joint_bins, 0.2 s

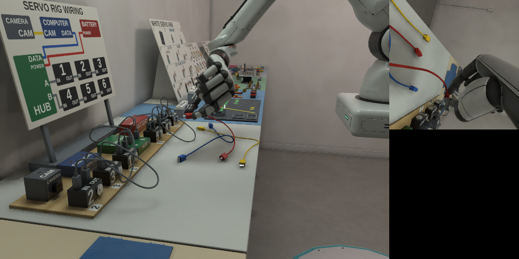R joints -4 34 108 -79 -81 -7, 618 278 139, 58 64 -51, -74 67 -1, 0, tips 28 55 175, 31 87 179, 8 53 98, -14 52 85, -30 52 79. Torso joints 584. Base. Camera 407 1161 344, 22 -94 -28, -97 -23 1

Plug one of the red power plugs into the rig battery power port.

121 153 108 128 128 125 0 128 128 128 128 128 128 128 128 128 128 128 128 128 128 128 128 128 128 128
